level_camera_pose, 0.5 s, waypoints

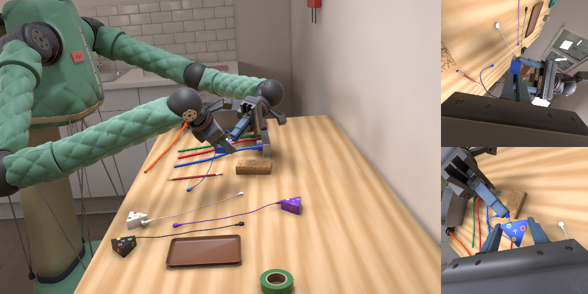R -15 390 1184, 45 70 56, 39 40 -83, 55. L 13 382 1217, -59 41 -69, -8 -88 -46, 7. Camera 524, -3 32 95, 100 8 0
R496597546545570556539540417055 L503596554441541431492412454007

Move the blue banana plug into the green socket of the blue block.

R497597546546570555539540417045 L498597552440540431494411454000
